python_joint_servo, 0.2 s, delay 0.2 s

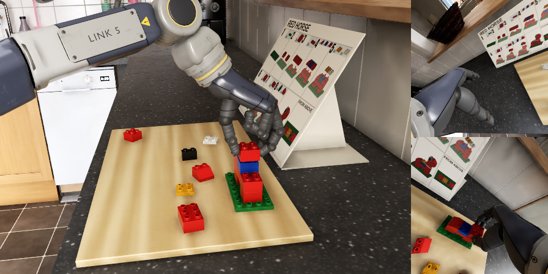R joints 67 67 -77 86 46 -69 34, 565 -402 1009, 0 0 -100, 95 -30 0, 25, tips 15 26 124, 23 66 126, 6 67 125, -10 43 56, -22 42 51. L joints 37 92 -60 96 64 -98 51, 536 146 1219, 0 0 -100, -100 0 0, 96, tips 15 12 123, 21 -106 124, 4 -106 125, -13 -107 122, -28 -104 102. Torso joints 660. Base. Camera 286 -906 1253, 35 86 -36, 92 -39 -3
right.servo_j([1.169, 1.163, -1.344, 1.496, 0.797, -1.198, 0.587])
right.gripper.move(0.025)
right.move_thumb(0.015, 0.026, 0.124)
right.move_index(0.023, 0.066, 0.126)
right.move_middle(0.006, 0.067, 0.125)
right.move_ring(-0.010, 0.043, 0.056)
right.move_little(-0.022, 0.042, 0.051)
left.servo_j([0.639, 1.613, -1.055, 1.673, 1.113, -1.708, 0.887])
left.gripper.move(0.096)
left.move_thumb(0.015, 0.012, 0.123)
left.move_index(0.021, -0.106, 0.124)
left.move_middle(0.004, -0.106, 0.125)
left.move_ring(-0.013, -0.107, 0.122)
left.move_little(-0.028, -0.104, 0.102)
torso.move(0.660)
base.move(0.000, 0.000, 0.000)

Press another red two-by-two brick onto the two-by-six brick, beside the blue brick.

right.servo_j([1.180, 1.164, -1.346, 1.470, 0.809, -1.174, 0.557])
right.gripper.move(0.010)
right.move_thumb(0.019, 0.059, 0.112)
right.move_index(0.021, 0.047, 0.119)
right.move_middle(0.005, 0.051, 0.118)
right.move_little(-0.022, 0.041, 0.051)
